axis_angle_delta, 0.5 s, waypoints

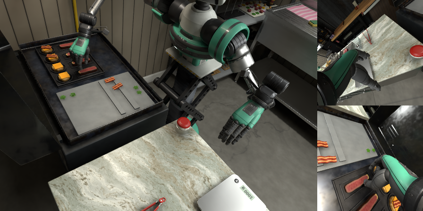R 527 -250 72, 1 0 -100, 84 54 0, 23, tips 15 21 124, 15 73 126, 6 44 74, -10 40 66, -21 39 60. L 322 495 194, 0 0 -100, -100 0 0, 96, tips 15 12 123, 21 -106 124, 4 -106 125, -13 -107 122, -28 -104 102. Base. Camera 943 668 848, -52 -46 -72, -76 64 14

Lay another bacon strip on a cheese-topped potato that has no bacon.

right position: -4.1 9.4 0.0; rotation: 0.01 0.00 1.00 34.1; gripper: 2.3; thumb: 0.0 -0.1 0.0; index: 0.0 0.0 0.0; middle: 0.0 0.1 0.0; ring: 0.0 0.0 -0.1; little: 0.0 0.0 0.0
left position: 0.0 0.0 0.0
base: 0.0 0.0 0.0
